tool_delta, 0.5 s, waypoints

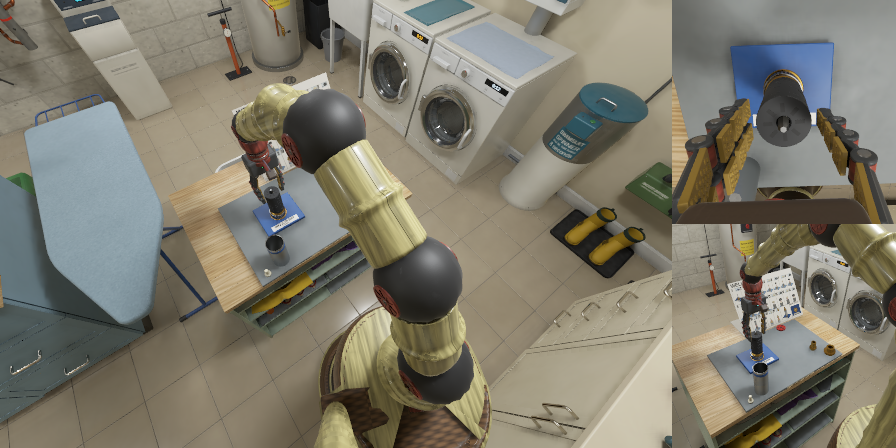R -222 760 563, 0 100 0, 82 0 58, 65. Camera 1732, 0 87 49, 100 0 0

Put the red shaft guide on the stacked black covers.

R513525458
